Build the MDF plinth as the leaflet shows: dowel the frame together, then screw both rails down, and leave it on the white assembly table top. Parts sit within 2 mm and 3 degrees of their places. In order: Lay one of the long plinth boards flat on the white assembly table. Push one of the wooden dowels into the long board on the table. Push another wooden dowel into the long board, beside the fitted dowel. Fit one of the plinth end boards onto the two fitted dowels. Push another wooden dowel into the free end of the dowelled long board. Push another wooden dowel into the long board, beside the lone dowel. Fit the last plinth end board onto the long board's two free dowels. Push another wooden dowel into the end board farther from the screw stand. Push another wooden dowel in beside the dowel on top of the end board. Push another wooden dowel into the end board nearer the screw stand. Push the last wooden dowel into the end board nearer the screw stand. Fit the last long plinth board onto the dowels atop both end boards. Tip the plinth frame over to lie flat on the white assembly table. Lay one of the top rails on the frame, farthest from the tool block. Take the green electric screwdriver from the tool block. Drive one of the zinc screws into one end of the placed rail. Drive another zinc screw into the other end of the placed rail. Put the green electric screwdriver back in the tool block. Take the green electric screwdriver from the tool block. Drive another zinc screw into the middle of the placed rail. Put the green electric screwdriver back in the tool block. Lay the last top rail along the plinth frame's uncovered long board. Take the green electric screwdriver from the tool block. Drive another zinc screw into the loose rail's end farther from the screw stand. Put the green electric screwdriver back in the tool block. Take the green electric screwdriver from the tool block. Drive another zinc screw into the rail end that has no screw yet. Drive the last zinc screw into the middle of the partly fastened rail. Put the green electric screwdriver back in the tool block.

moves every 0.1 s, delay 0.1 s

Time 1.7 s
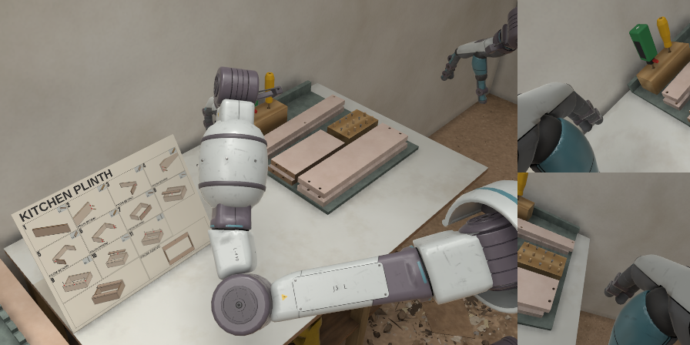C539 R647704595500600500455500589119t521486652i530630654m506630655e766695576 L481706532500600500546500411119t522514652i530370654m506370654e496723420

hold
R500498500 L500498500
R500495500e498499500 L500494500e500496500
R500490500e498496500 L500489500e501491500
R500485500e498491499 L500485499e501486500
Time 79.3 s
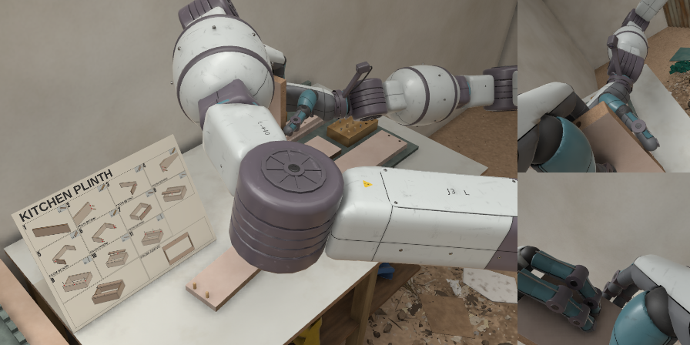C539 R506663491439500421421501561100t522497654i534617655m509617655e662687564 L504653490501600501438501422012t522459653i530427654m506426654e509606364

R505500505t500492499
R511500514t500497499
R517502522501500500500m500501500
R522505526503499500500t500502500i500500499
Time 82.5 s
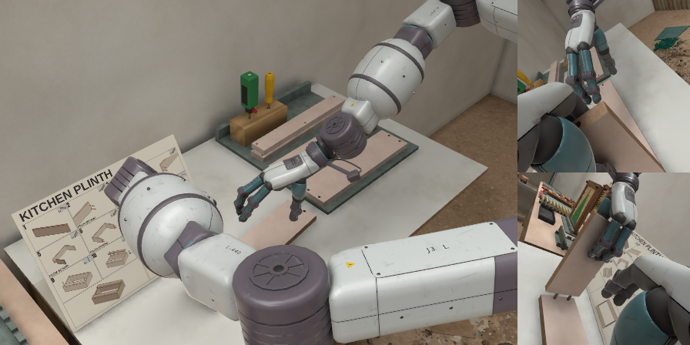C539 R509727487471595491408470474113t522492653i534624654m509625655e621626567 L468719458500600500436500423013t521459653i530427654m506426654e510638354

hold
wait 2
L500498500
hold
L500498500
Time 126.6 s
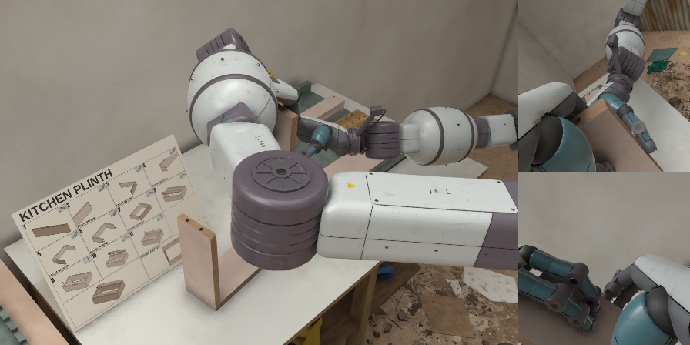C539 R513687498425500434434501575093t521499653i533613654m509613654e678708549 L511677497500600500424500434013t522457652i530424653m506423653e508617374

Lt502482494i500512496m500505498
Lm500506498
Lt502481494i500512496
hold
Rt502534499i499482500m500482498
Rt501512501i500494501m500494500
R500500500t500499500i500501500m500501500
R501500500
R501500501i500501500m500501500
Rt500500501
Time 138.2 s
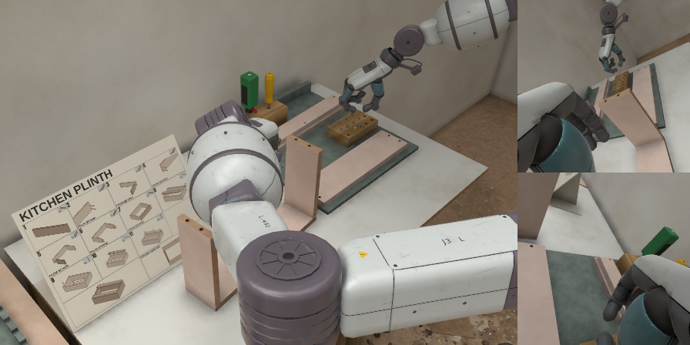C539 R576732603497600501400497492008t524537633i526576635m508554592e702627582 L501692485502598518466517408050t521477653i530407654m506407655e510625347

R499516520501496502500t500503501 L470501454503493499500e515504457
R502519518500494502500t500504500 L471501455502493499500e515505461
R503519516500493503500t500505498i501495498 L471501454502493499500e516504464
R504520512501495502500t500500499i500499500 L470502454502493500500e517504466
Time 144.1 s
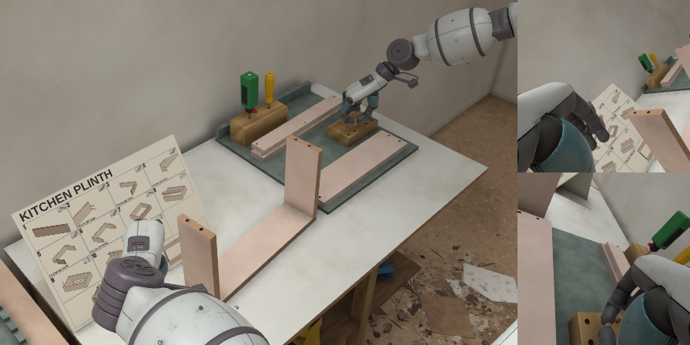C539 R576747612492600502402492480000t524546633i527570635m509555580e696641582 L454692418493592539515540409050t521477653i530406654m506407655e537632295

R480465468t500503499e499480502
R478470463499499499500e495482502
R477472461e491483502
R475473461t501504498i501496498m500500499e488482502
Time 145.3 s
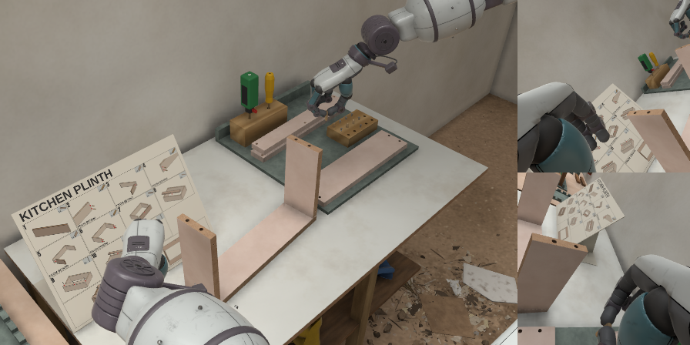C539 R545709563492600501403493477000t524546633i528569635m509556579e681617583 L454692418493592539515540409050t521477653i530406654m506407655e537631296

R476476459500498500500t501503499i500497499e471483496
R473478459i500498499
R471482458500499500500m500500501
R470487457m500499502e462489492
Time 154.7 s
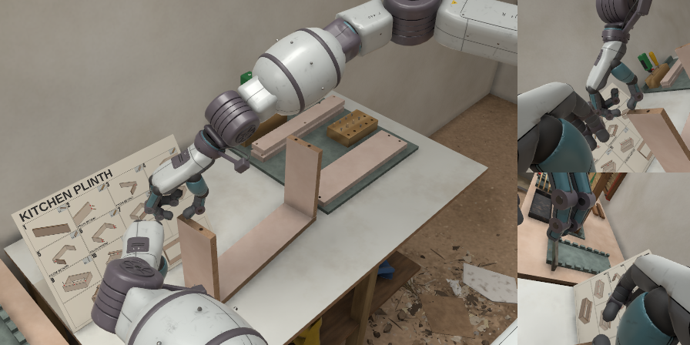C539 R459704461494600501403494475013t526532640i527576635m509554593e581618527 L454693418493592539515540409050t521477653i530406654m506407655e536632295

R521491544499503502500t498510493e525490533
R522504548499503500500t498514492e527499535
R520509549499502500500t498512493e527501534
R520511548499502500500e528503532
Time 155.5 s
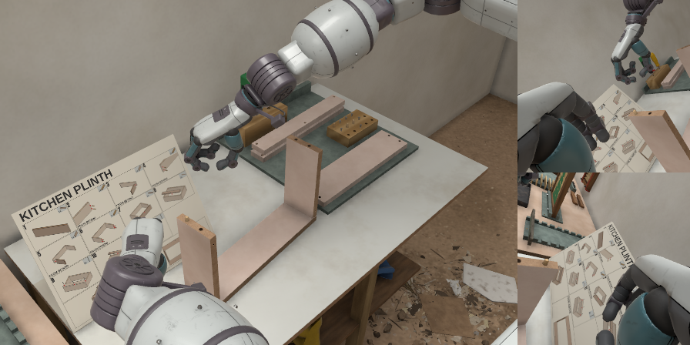C539 R477702498490600501402491482004t524540633i527576635m509554593e604613554 L454691418493592539515540410050t521477653i530406654m506407655e537631295

R521510548500502500500e530503523
R521512547499502500500e530505521
R522512547499502500500e529505520
R523513547499502499500e529506519
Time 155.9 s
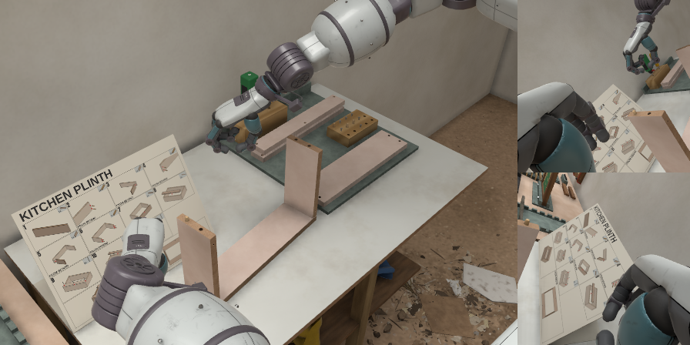C539 R487705519489599500402490485004t524540633i527576635m509554593e618614564 L454691418493592539515540410050t521477653i530406654m506407655e537631295

R522511547500502500500e529506517
R522510548500503500500e530505516
R523513547500504500500e528506514
R524515546500504500500e527507513
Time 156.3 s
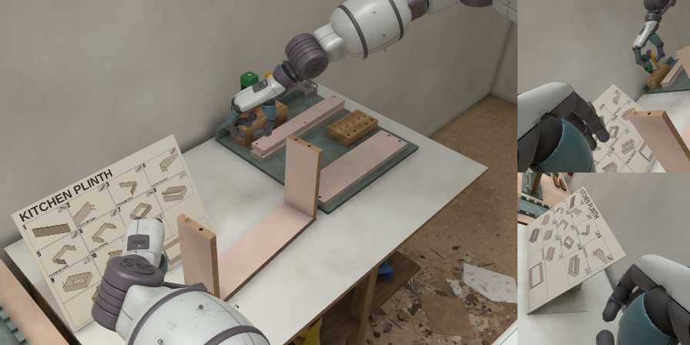C539 R497709540489599500401489488004t524540633i527576635m509554593e632616572 L454691418493592539515540410050t521477653i530406654m506407655e537631295

R524513544500505500500e528506512
R527516543500506499500e528506512
R531518540500507499500e529507511
R534517537501509499500e532507511
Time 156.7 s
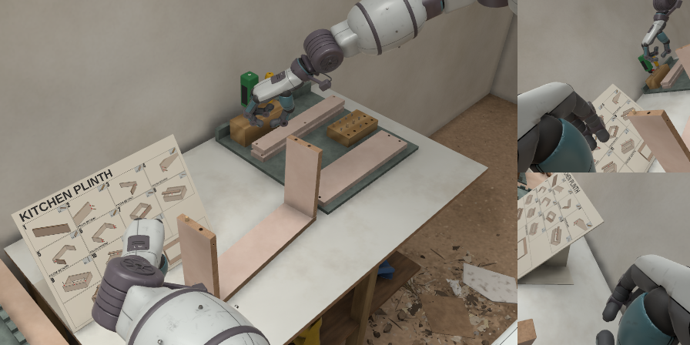C539 R509715559489599501401489496004t524540633i527576635m509554593e644619577 L454692418493592539515540410050t521477653i530406654m506407655e537631295

R536514534501510500500e534506510
R539518533501509499500
R538515534501508499500
R537514534500507499500
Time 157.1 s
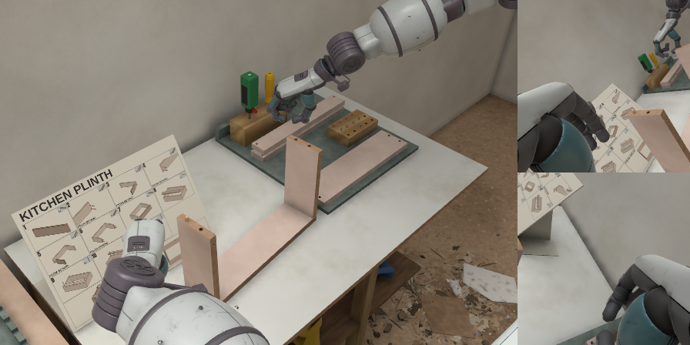C539 R525721575490599503401490509004t524540633i527576635m509554593e659622581 L454692418493592539515540409050t521477653i530406654m506407655e537632295

R537515535500507499500e531505505
R536514536500507499500e530503503
R537514535500507499500e529504502
R537514535500507499500e528504502
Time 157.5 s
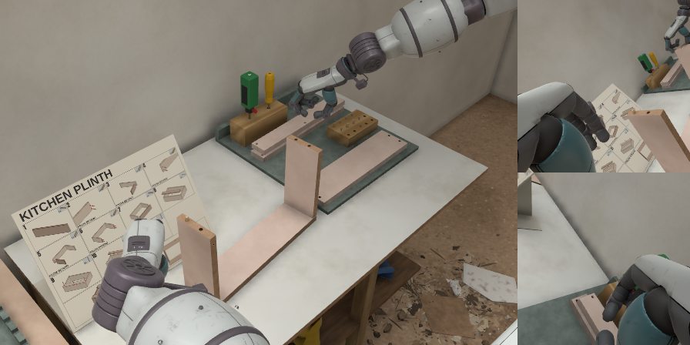C539 R541727590491600504402491520004t524540633i527576635m509554593e674625583 L454692418493592539515540409050t521477653i530406654m506407655e537631295

R537517535500507498500e526505501
R536515536500507499500e525505501
R535514536500507500500e524504500
R536520534500507499500e520507499
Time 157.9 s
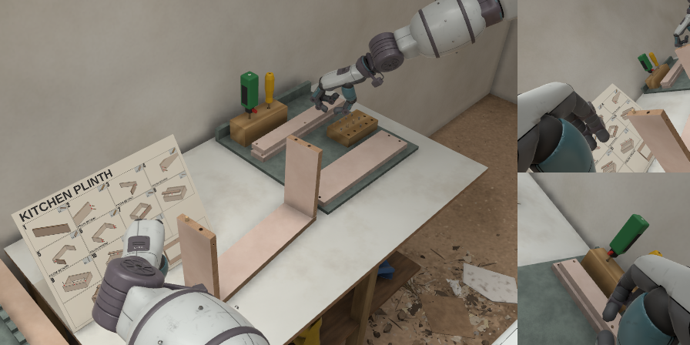C539 R557733605493600505405492530004t524540633i527576635m509554593e686626584 L454692418493592539515540410050t521477653i530406654m506407655e537631295

R530522531500507499500e515509499
R525526525500508499500e508511499
R517529515
R504520507501502500500
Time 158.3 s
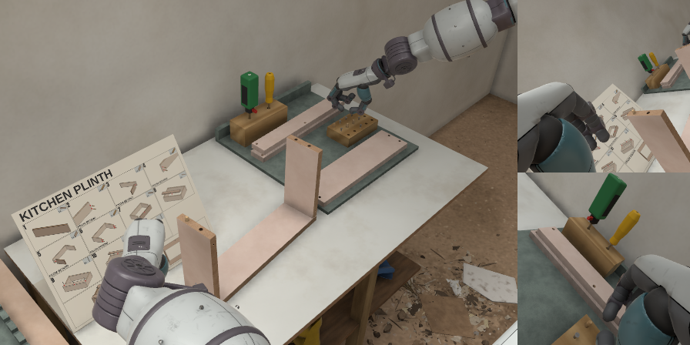C539 R572743618495600505409493541004t524540633i527576635m509554593e693630583 L455693417493592539515539409050t521477653i530406654m506407655e537632296

R500514501
hold
hold
hold
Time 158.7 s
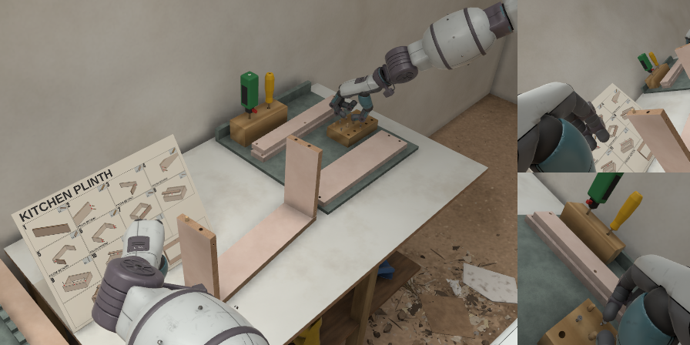C539 R573749620495600506410493542004t524540633i527576635m509554593e692633583 L454692418493592539515540409050t521477653i530406654m506407655e537631296

hold
hold
R499508499500499500500
R499514499500499499500
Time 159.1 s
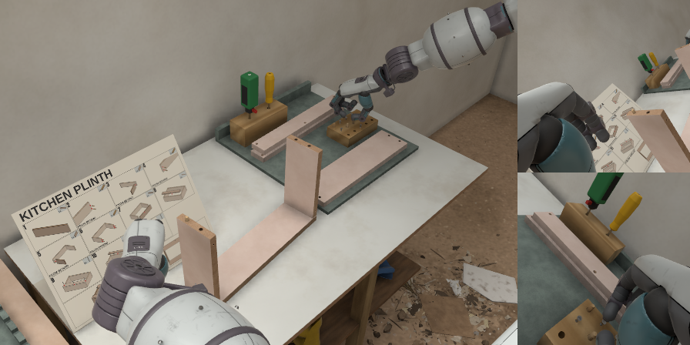C539 R573749619495600506410493542004t524540633i527576635m509554593e692633583 L454692418493592539515540409050t521477653i530406654m506407655e537631296

R500516499
R500513500500501501500
R501512500
R501510500
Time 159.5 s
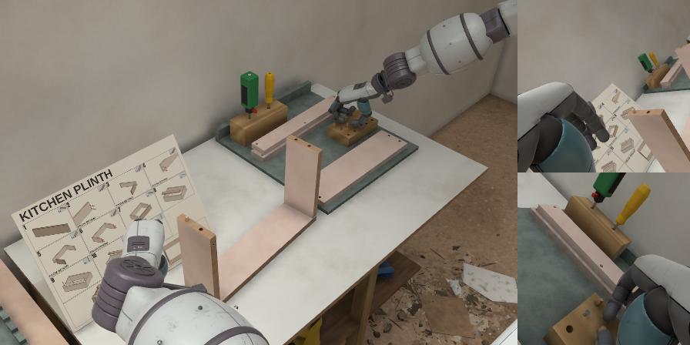C539 R572755619495600506409493542004t524540633i527576635m509554593e690636583 L454692418493592539515540409050t521477653i530406654m506407655e537631296

R500506500
hold
Rt500497501
Rt501500500i500497499m500500499
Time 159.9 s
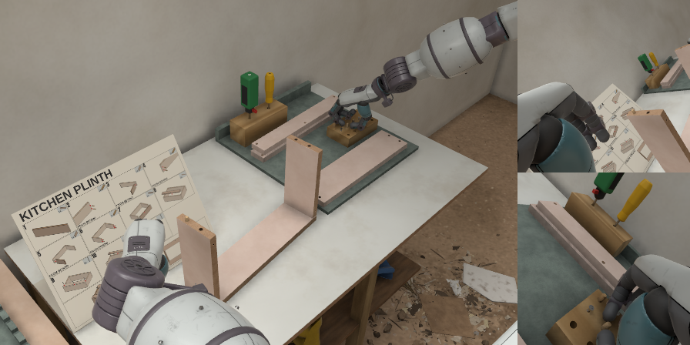C539 R573757619495600506410493542004t524541632i527576635m509554593e689638583 L455692418493592539515540409050t521477653i530406654m506407655e537631296

Rt501503499i501495498m500499496
Rt501505499i501493498
Rt501505499m500500496
Rt500504499i500496499m500500496
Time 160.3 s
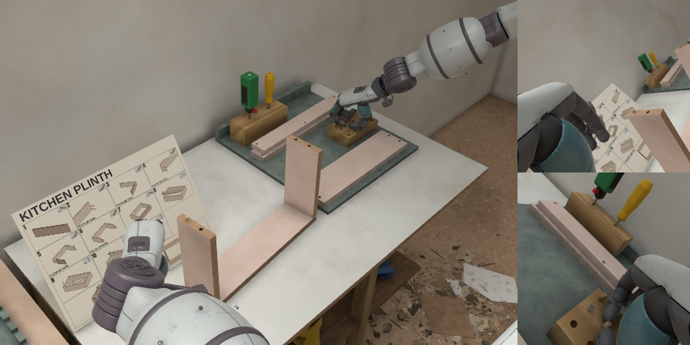C539 R573757619495600506410493542000t524543631i528571633m509554590e689638583 L454692418493592539515540409050t521477653i530406654m506407655e537631296

Rt500504499i500497499m500500496
Ri500496499m500500496
Rm500500496
Rt501504500i501496499m500500496
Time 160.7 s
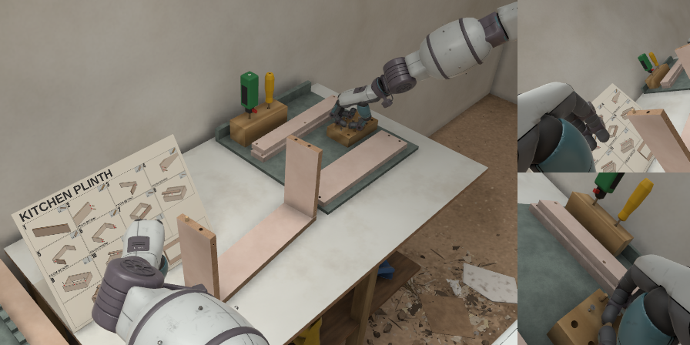C539 R573757619495600506410493542000t524545631i528569633m509554585e689638583 L454692418493592539515540409050t521477653i530406654m506407655e537631296

R500498500i501496499m500500496
R500494500m500501497
R500491500t501505499i501494498
R500489500
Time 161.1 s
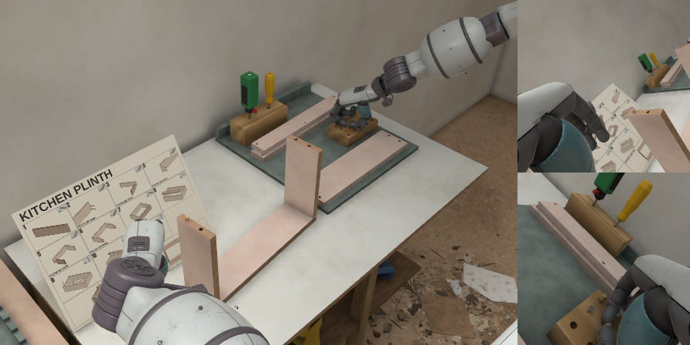C539 R573756619495600506410493542000t525546632i528569634m509554580e690638583 L454692418493592539515540409050t521477653i530406654m506407655e537632296

R501486499m500501499
R500482498
R494478491500498500500t501506498i501494497
R485474480500497500500e499487501
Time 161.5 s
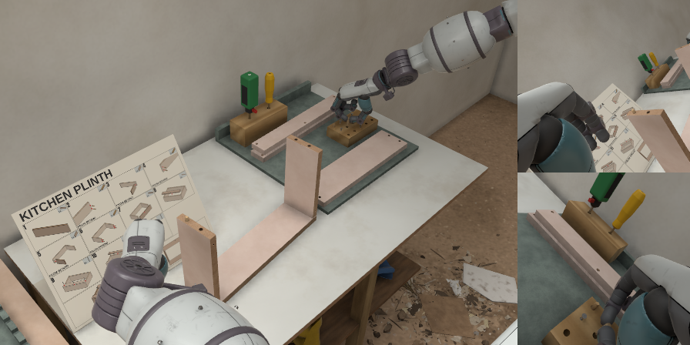C539 R573750619495600506410493542000t525546632i528569635m509555579e692635583 L454692418493592539515540409050t521477653i530406654m506407655e537631296

R478470471500497500500
R475470466500497499500
R474471464
R473471464499498500500e488491501
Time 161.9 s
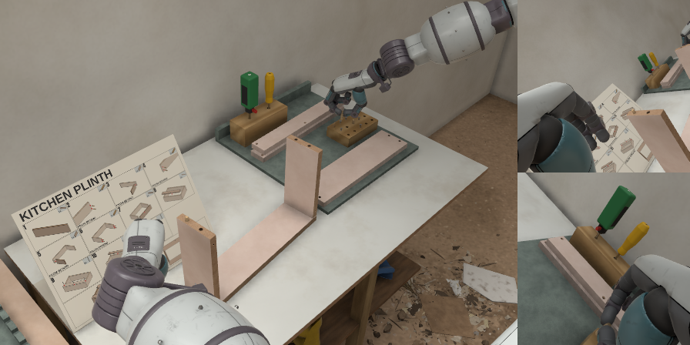C539 R564738608495600506408493538000t525546632i528569635m509556579e691630583 L454692418493592539515540409050t521477653i530406654m506407655e537631296

R474470465499498500500e485489501
R474471465e484490500
R474471464500499500500e482491500
R474471464e480491500
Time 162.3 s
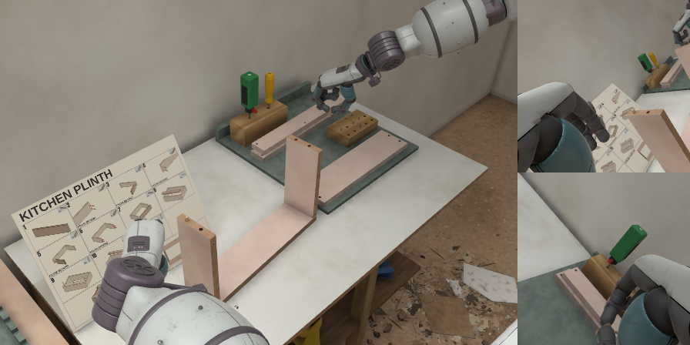C539 R552725592495600505407493536000t525546632i528569635m509556579e686626584 L454692418493592539515540409050t521477653i530406654m506407655e537631296

R474472463499499499500e478491500
R473470464e477489499
R474470464500499500500e475488497
R475471463500499500500e475488497
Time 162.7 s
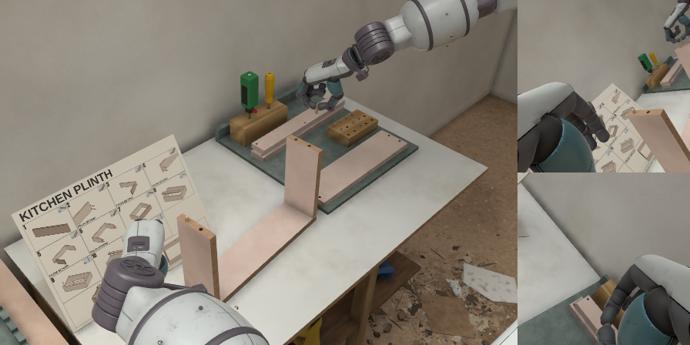C539 R541712577495600505407493535000t525546632i528569635m509556579e676622584 L454692418493592539515540409050t521477653i530406654m506407655e537632295

R475473462e472489496
R476479459500498499500e469491495
R475480457e468491493
R476486455e465493492
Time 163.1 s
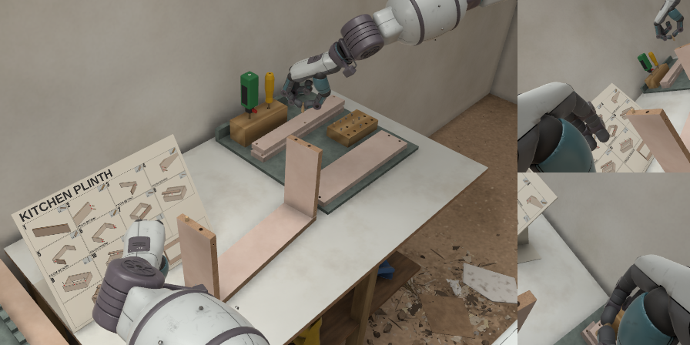C539 R530700560495600505406494533000t525546632i528569635m509556579e664617582 L454692418493592539515540409050t521477653i530406654m506407655e537632296

R476490454e463495490
R476492453500499500500e462496489
R475491453e462495487
R476496453500499500500e460498485
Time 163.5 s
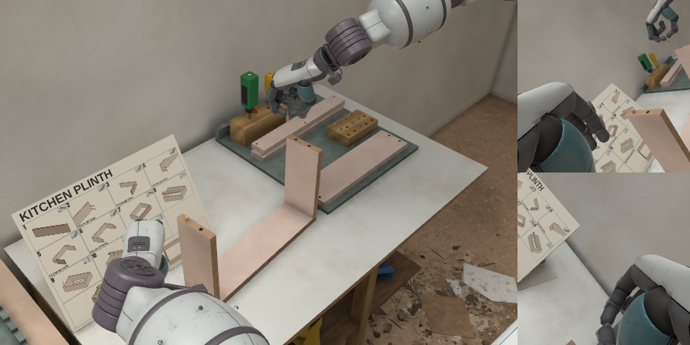C539 R518695540495600505406494532000t525546632i528569635m509556579e648615578 L454692418493592539515540410050t521477653i530406654m506407655e537631295

R476495453500499500500e460498483
R476495453500499500500e460497481
R476496453e461498479
R476497453500499501500e461499477
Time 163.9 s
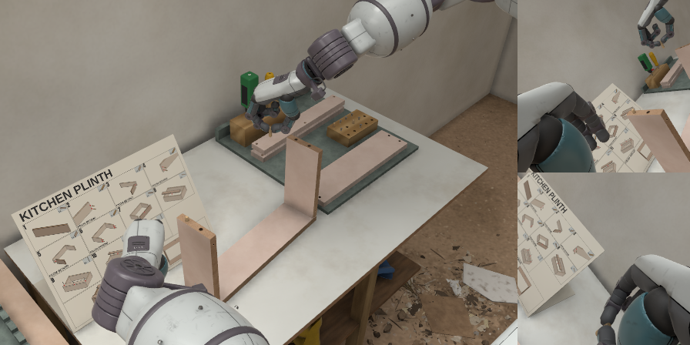C539 R508693520495600505405494531000t525546632i528569635m509556579e630613571 L454692418493592539515540409050t521477653i530406654m506407655e537632296

R476497453e461499475
R476498452500499500500e461501473
R475497452e463501471
R476498453500499501500e464501470
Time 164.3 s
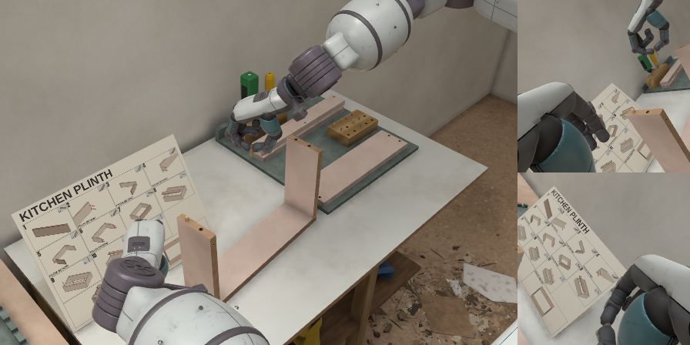C539 R497692500495600505405494530000t525546632i528569635m509556579e613613561 L454692418493592539515539409050t521477653i530406654m506407655e537632296

R477500453500498501500e465502469
R477501453e466503467
R476499453500498501500e468503465
R476502453e469505463
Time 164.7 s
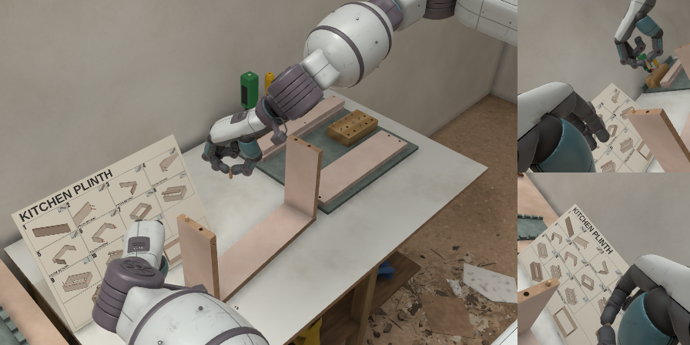C539 R486691479495600505404494528000t525546632i528569635m509556579e597614547 L454692418493592539515540409050t521477653i530406654m506407655e537632296

R478510457e471509464
R481516462e475512467
R488520476
R495519491
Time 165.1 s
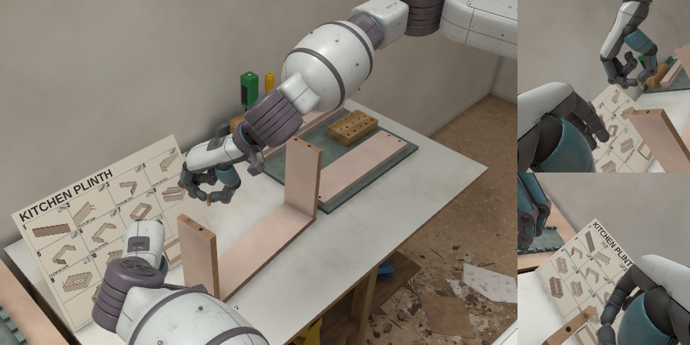C539 R476695460495600505404494527000t525546632i528569635m509556579e584617532 L454692418493592539515540409050t521477653i530406654m506407655e537632296

R500512501
R501505502
hold
hold
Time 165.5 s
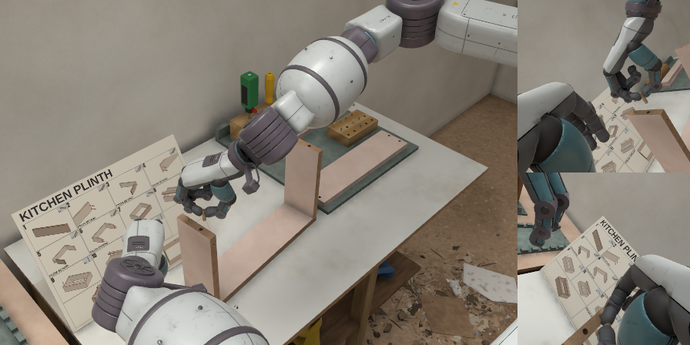C539 R474700458494600505404493527000t525546632i528569635m509556579e582621529 L454692418493592539515540409050t521477653i530406654m506407655e537631296

hold
hold
R499503498
R497505494
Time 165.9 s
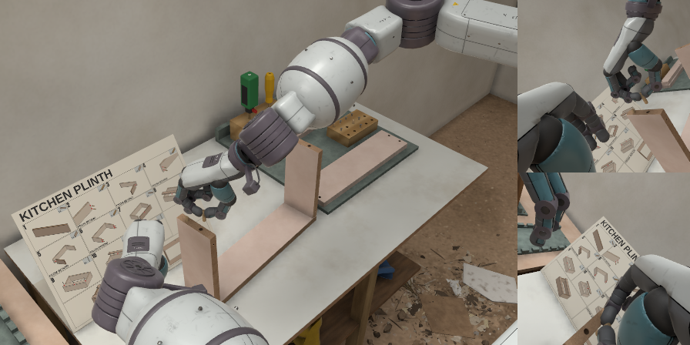C539 R474701458494600505404493527000t525546632i528569635m509556579e582621529 L454692418493592539515540409050t521477653i530406654m506407655e537632295

R497507492
R496507492
R497506496
R498505501
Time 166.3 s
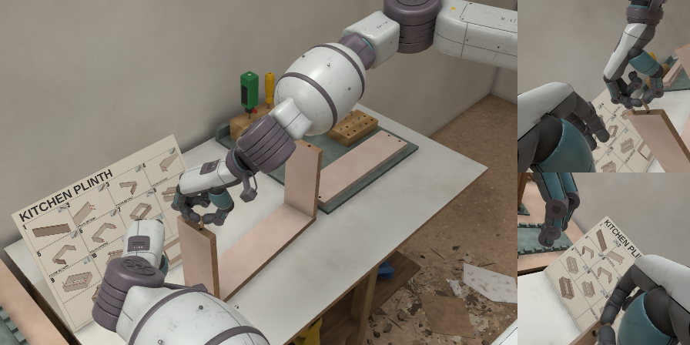C539 R473703455494600505404493527000t525546632i528569635m509556579e581623527 L454692418493592539515540409050t521477653i530406654m506407655e537631296

R499503503
R499503503
R499504501t501504498
R500504500t501504499i500495498
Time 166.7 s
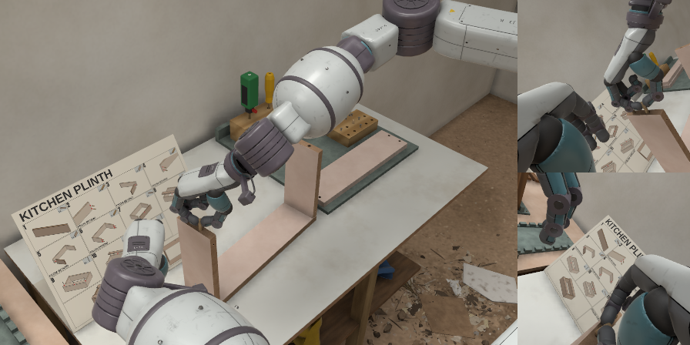C539 R472705456494600505404493527000t525546632i528569635m509556579e580624527 L454692418493592539515540409050t521477653i530406654m506407655e537631296

R500505500e499499498
R500506500t501505498i501494497
R499504500t501505498i501495497
Rt501504499
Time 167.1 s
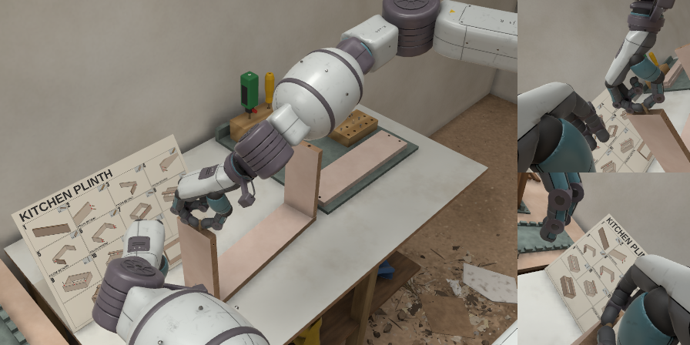C539 R472706456494600505404493527000t524546633i527568635m509556579e580624526 L454692418493592539515540409050t521477653i530406654m506407655e537631296

Rt501505499
Rt501506498i501494497
R500501500t501505499i501495498
Rt500502499i500498499
R500500500t500499500i500501500
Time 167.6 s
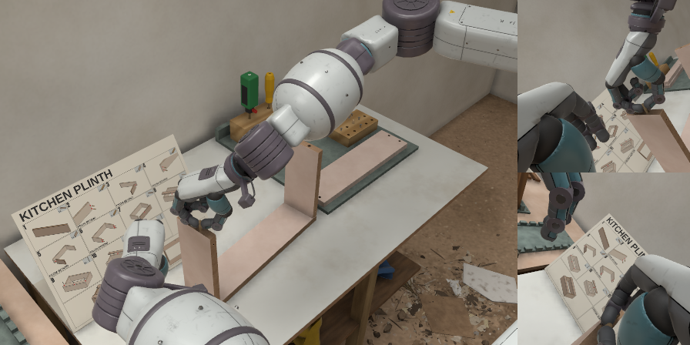C539 R472706456494600505404493527000t524545633i527569635m509556579e580625526 L454692418493592539515540409050t521477653i530406654m506407655e537631296

R500499500
Rt500499500i500501500
R500496501t500499500i500501500
R500493501t500497500i499503500
R499489500t500495500i499504500
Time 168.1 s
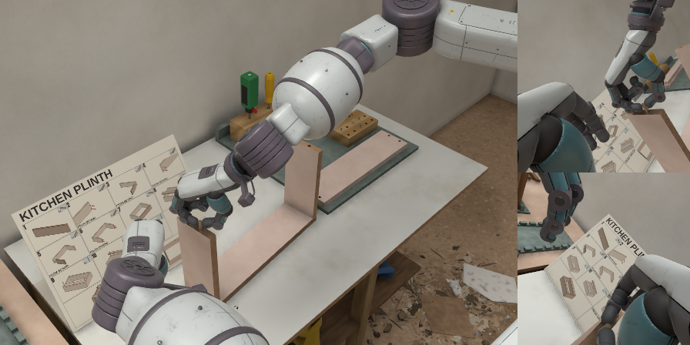C539 R472705456494600505404493527000t524544633i527570635m509556579e580624526 L454692418493592539515540409050t521477653i530406654m506407655e537631296

R498488500t500497500i499505500m500499503
R493491502m500500507
R489496503m500500507
R490503502m500500508
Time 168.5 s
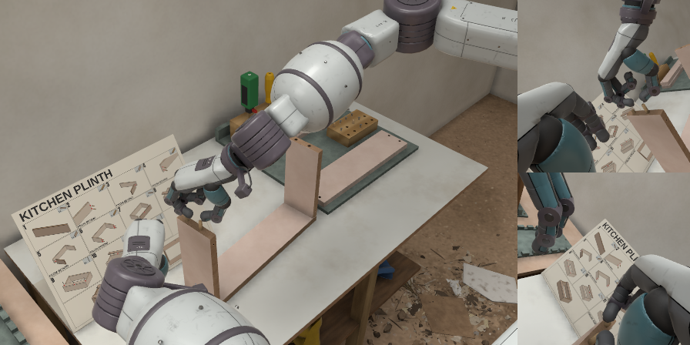C539 R470701456494600505404493527005t524540633i527576635m509555583e580622526 L454692418493592539515540409050t521477653i530406654m506407655e537631296

R493507501m500500507e497501495
R497509501m500499506
R499509500t500500501
R500513501
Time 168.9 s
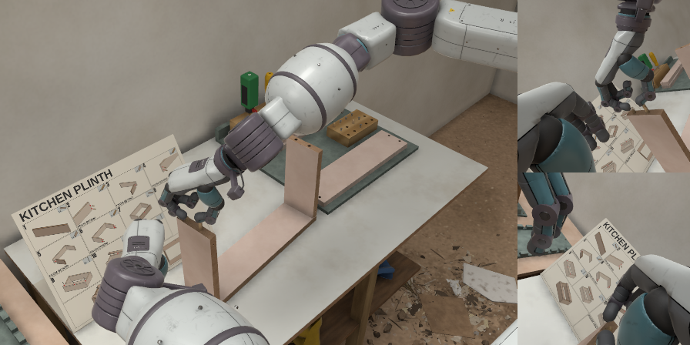C539 R468703457494600505404493527005t524540632i526576635m509554592e579623524 L454692418493592539515540409050t521477653i530406654m506407655e537631296

R500515501
R499516501
R499517501t501498503
R499517501
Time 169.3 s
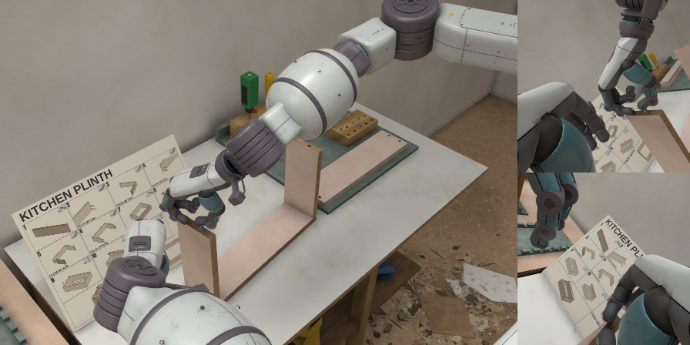C539 R468706457494600505404493527003t524542631i526576635m509554592e579625524 L455692418493592539515540409050t521477653i530406654m506407655e537631296

R499518502501501500500
R498519502t501496505
Rt501495506
Rt501494507
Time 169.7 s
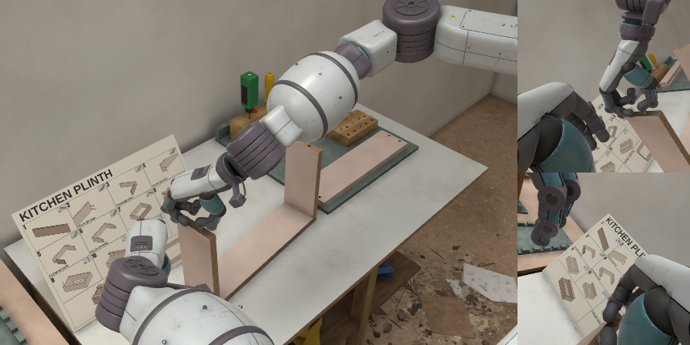C539 R468707456494600505404493527001t523543629i526576635m509554592e579627524 L456692417493592539515540409050t521477653i530406654m506407655e537631296

Rt502494508
R498517502t502493508
R499508502t502493509e500499500
R499497501t502492510e500492502
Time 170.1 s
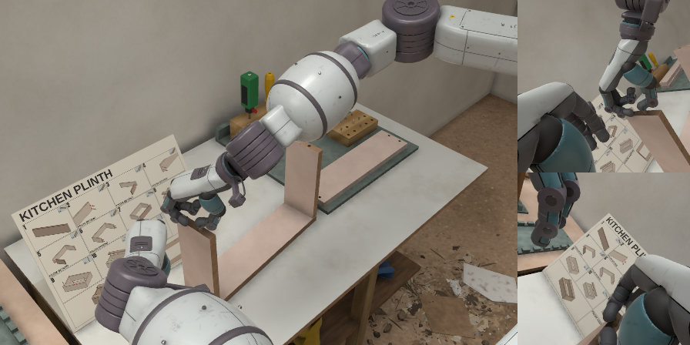C539 R468707456495600505404494527001t523544629i526576635m509554592e579627524 L455692418493592539515540409050t521477653i530406654m506407655e536632296

R502483505501499500500t502490509e504486509
R509470512501498500500e511480517
R518467526500497501500t500498500e520478529
R526478538500497500500t499504495e528483538
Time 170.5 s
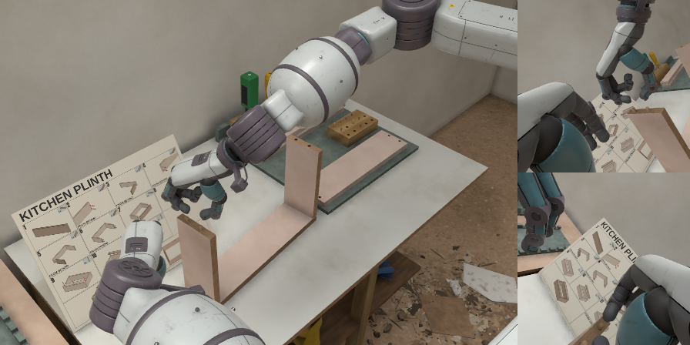C539 R470698460494600506403493525010t526534639i526576635m509554592e581621528 L453692418493592539515540410050t521477653i530406654m506407655e536632295

R530494545500496499500t499505494e532493543
R527496546500496499500t499504496e535493542
R526499547499496499500e536494540
R526500546499496499500e538496538
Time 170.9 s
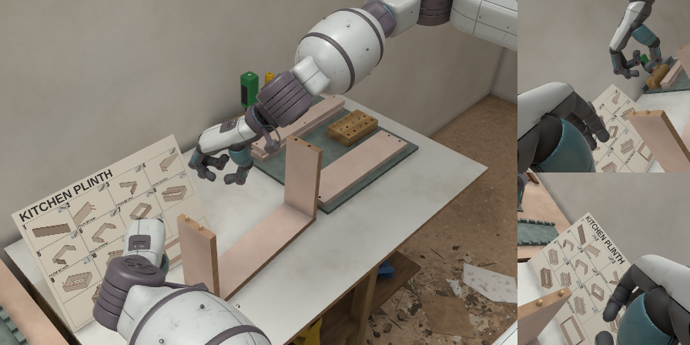C539 R483693479494600505402493520005t525539634i526576635m509554592e595615545 L454692418493592539515540410050t521477653i530406654m506407655e537631295

R528501546500496498500e538498536
R528500547500496499500e539497533
R527505547500496499500e540500530
R524505548499496499500e541501528
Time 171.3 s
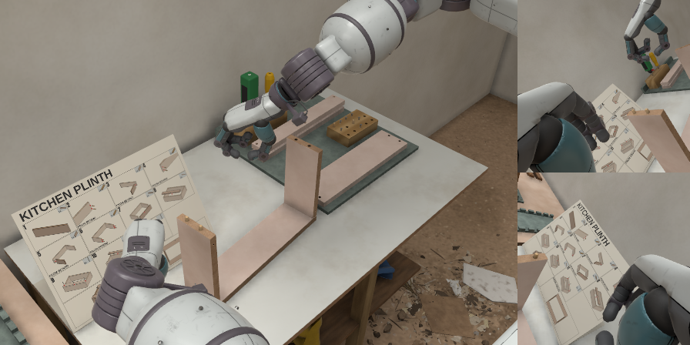C539 R495693499494600505401494514005t524540633i526576635m509554592e612614560 L455692418493592539515540409050t521477653i530406654m506407655e537632295

R523506548499495499500e540501525
R524510548500495498500e540503523
R523509547500496499500e539503520
R523510546499496500500e539503518
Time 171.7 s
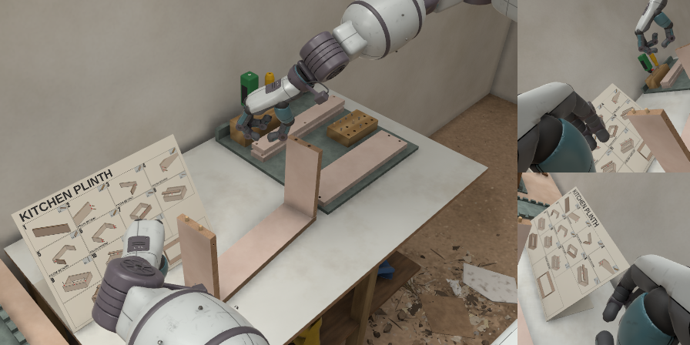C539 R506696520495600504400495506005t524540633i526576635m509554592e630615571 L454692418493592539515540410050t521477653i530406654m506407655e537632295

R525514546499496499500e538505516
R525515546500496499500e537505514
R525514546500496500500e536504512
R526516545500497500500e535505511
